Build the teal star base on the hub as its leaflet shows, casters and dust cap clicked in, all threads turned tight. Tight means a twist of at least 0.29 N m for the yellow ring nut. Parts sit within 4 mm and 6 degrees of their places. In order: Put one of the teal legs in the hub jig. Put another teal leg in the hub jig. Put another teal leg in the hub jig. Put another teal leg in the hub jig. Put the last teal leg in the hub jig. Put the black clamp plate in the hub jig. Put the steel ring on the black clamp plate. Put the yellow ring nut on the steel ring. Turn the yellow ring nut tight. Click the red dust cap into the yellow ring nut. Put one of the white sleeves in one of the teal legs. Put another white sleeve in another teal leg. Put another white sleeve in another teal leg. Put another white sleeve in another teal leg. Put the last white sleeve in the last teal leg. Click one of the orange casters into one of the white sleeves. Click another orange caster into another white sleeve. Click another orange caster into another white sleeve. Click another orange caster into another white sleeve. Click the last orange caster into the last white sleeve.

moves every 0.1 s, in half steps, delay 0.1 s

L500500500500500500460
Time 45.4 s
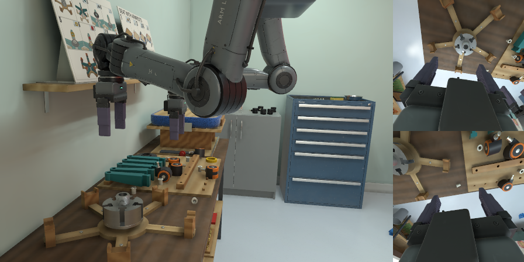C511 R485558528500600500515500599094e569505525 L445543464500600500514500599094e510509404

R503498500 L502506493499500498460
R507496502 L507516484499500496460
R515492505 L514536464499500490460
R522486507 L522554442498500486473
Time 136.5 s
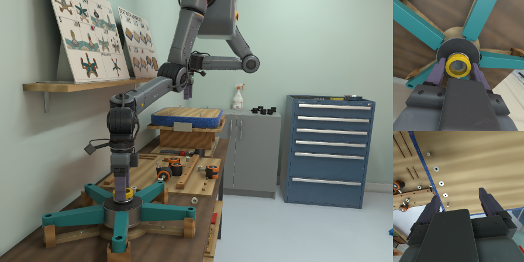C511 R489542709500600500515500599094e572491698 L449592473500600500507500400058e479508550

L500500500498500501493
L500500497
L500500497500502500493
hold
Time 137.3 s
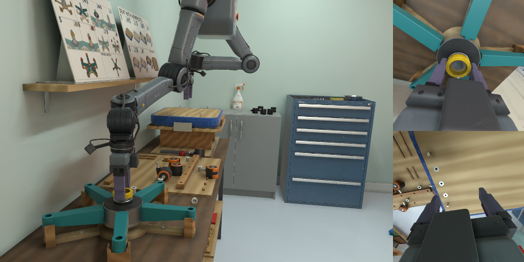C511 R489542709500600500515500599094e572491698 L449592474500600501496501400055e480508550

L500502497498588501500
L500502497498602501500
L500502497497608500500
L500502497497608500500
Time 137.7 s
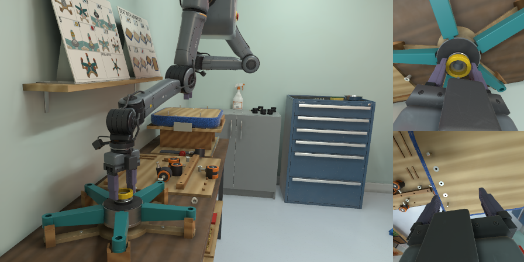C511 R489542709500600500515500599094e572491698 L449592474500600501434500425055e486509550

L499502496497610500500
L499502496498610501500
L499502496498608501500
L497502497498610501500
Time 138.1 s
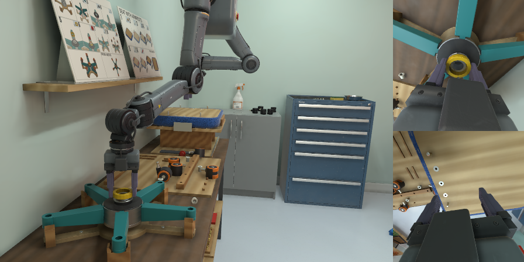C511 R489542709500600500515500599094e572491698 L449592474500600501400500497055e493510548

L497502497498610501500
L497502497498610501500
L497502497498610501500e526490457
L497502497498608501500
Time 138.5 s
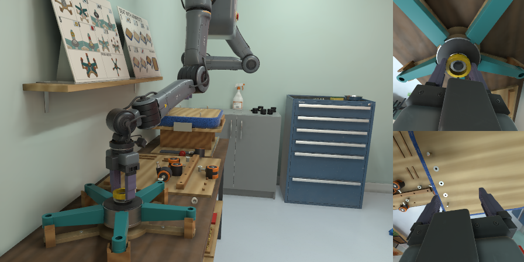C511 R489542709500600500515500599094e572491698 L450592474501600501430500572055e498509542

L497502497498608501500
L497502497498610501500
L497502500500610500500
L497502500500610500500
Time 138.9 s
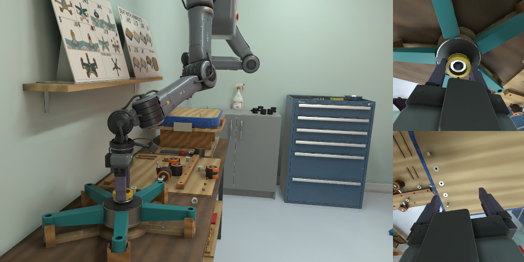C511 R490542709500600500515500599094e572491698 L450592473501600500505500600055e503506532

L497502500500608500500
L497502500500608500500
L497502500500610500500e511470448
L497502500500610500500
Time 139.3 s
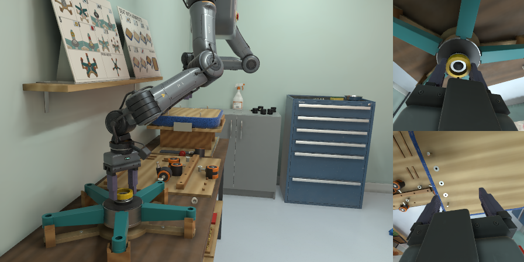C511 R490542709500600500515500599094e572491698 L450592473500600500577500564055e508500519

L498502501500604500500
L498502501500596500500
L500502500500578500500e499476472
L500502500500552500500
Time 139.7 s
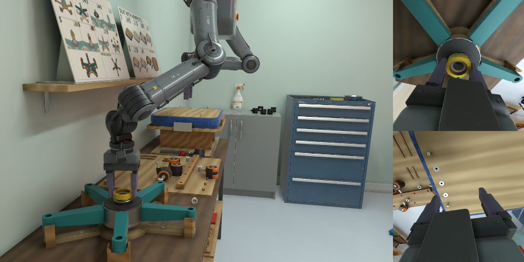C511 R489542709500600500515500599094e572491698 L449592473500600500600500495055e509493509

L500502500500530500500
hold
L500502500500504500500
hold
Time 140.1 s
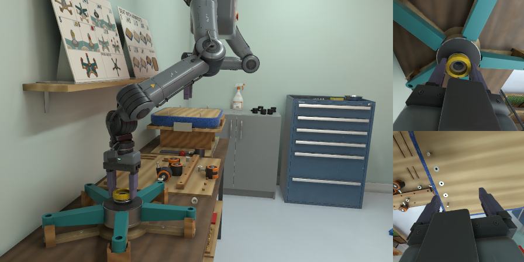C511 R489542709500600500515500599094e572491698 L449592473500600500597500476055e509490506

hold
L500502500500500500510
hold
hold
hold
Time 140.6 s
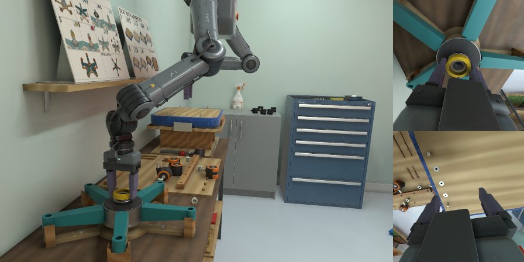C511 R489542709500600500515500599094e572491698 L449592473500600500597500475062e509490506

L498500501500492500500
L498500501500480500500
L501498502500456500500
L501498502500428500500
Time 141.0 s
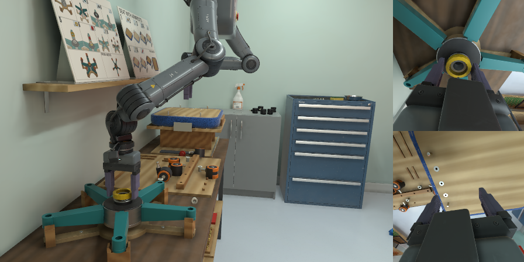C511 R489542709500600500515500599094e572491698 L449592473500600500598500482065e509491507

L500500500500408500500e497532542
L500502500500396500500
L500502503500392500500
L500500500500390500500
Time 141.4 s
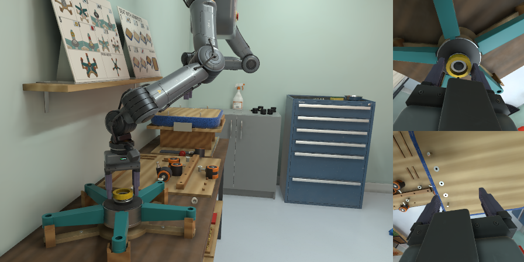C511 R489542709500600500515500599094e572491698 L449592473500600500588500547065e508497515

L499500498500388500500e484534558
L499500498500388500500
L500500503500390500500
L500500500499390498500
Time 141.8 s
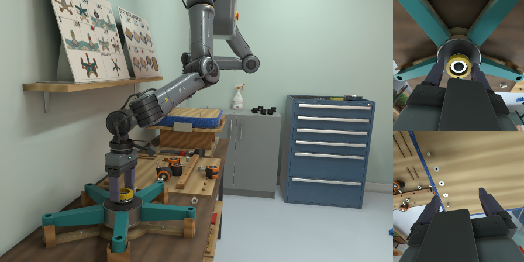C511 R489542709500600500515500599094e572491698 L449592473500600501522499597065e505504527

L499500498499390498500
L499500498500390500500
L500500500498390501500
L500500500497390500500
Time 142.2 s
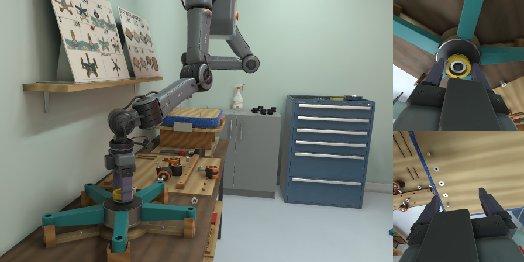C511 R489542709500600500515500599094e572491698 L449592473500600501441499581065e500508538

L500500500500390500500
L499498498500390500500
L499500498500390500500
L499500498499390498500
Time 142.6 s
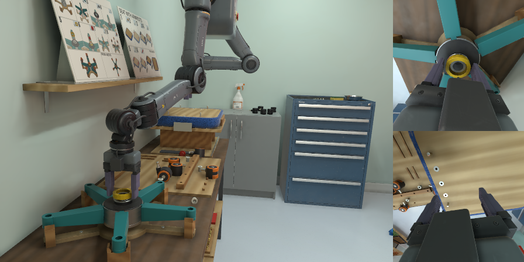C511 R489542709500600500515500599094e572491698 L449592473500600501400499508065e495510546

L500500500499390498500
L502500499500390500500
L500500497500394500500
L500500497499402498500
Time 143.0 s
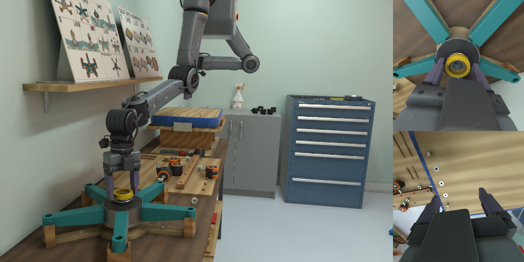C511 R489542709500600500515500599094e572491698 L449592473499600500428500430065e488510550

L500500500499420498500
L501500502500446500500
L500500500500472500493
hold
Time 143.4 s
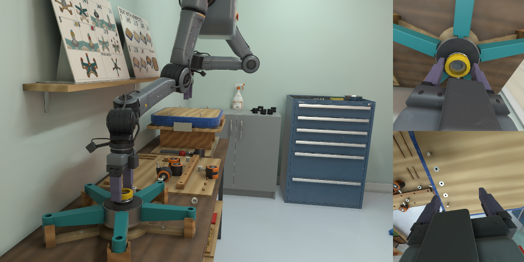C511 R489542709500600500515500599094e572491698 L449592473499600500481500402065e482509550

L500500500500498500500
hold
hold
L500500500500502500493
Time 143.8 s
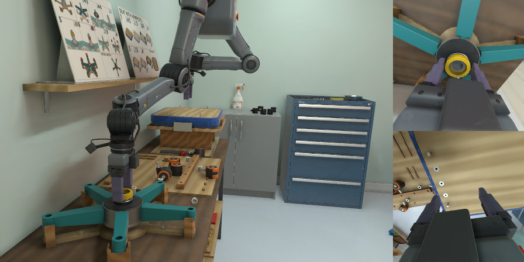C511 R489542709500600500515500599094e572491698 L449592473499600500486500401058e481508550

hold
L500500497499500498493
hold
L500500497500500500493
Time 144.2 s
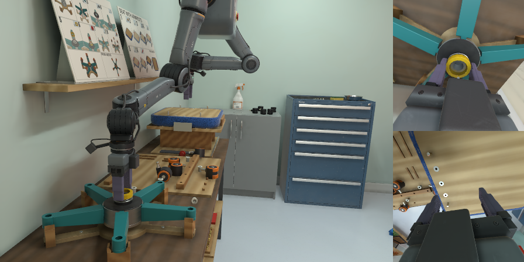C511 R489542709500600500515500599094e572491698 L449592474500600500486500401054e481508550

L500500497500508500500
L500500497498520501500
L499500496500540500500
L499500496500566500500
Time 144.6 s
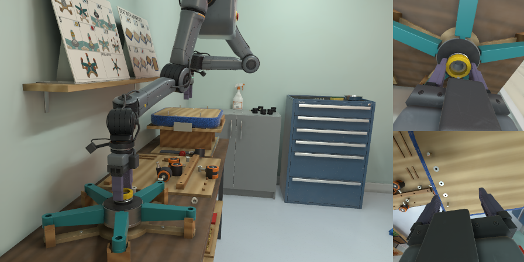C511 R489542709500600500515500599094e572491698 L449592474500600500479500402054e482509550

L497500497498588501500
L497502497500602500500
L499502498500608500500
L499502498498608501500
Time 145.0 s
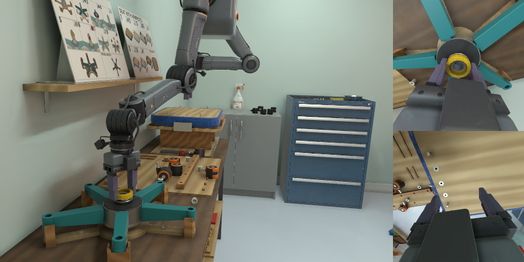C511 R490542709500600500515500599094e572491698 L449592474500600501426500432054e488510550

L499502498498608501500
L499502498500610500500e533498474
L499502498500610500500
L499502498498610501500
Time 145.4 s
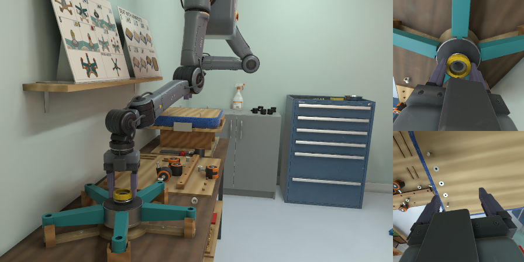C511 R489542709500600500515500599094e572491698 L449592474500600501400500508054e495510546

L499500498498610501500
L499500498500610500500
L499502498500610500500
L499500498500608500500
